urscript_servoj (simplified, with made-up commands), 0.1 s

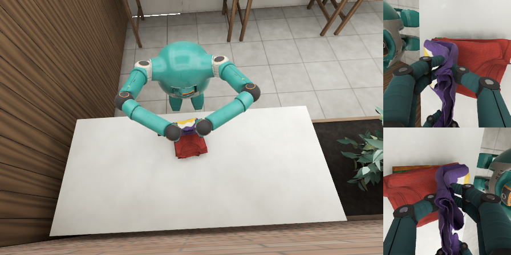R joints 138 43 -92 73 134 -105 -128, 474 -54 981, -42 -6 -91, -90 -11 42, 3, tips 0 -9 142, 12 11 145, -12 12 146. L joints 135 54 -87 85 134 -100 -112, 457 81 980, -41 -6 -91, 90 11 -42, 3, tips 0 7 142, 12 -12 146, -12 -13 147. Torso joints 359. Base. Camera 922 54 1963, -43 -1 -90, 4 100 -4
right: servoj([2.4127, 0.7586, -1.6117, 1.2821, 2.3318, -1.8287, -2.2260])
right: rq_move(249)
right: set_thumb([0.000, -0.009, 0.142])
right: set_index([0.012, 0.011, 0.145])
right: set_middle([-0.012, 0.012, 0.146])
left: servoj([2.3502, 0.9420, -1.5256, 1.4802, 2.3336, -1.7422, -1.9518])
left: rq_move(249)
left: set_thumb([0.000, 0.007, 0.142])
left: set_index([0.012, -0.012, 0.146])
left: set_middle([-0.012, -0.013, 0.147])
set_torso([0.359])
set_base([0.000, 0.000, 0.0000])

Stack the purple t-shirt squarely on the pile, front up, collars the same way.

right: servoj([2.3852, 0.7215, -1.6201, 1.2062, 2.3193, -1.8456, -2.2699])
right: rq_move(255)
right: set_thumb([0.000, 0.002, 0.138])
right: set_index([0.012, 0.001, 0.141])
right: set_middle([-0.012, 0.001, 0.141])
left: servoj([2.3356, 0.9163, -1.5559, 1.4177, 2.3327, -1.7471, -2.0037])
left: rq_move(255)
left: set_thumb([0.000, -0.003, 0.138])
left: set_index([0.012, -0.001, 0.141])
left: set_middle([-0.012, 0.000, 0.141])
set_torso([0.358])
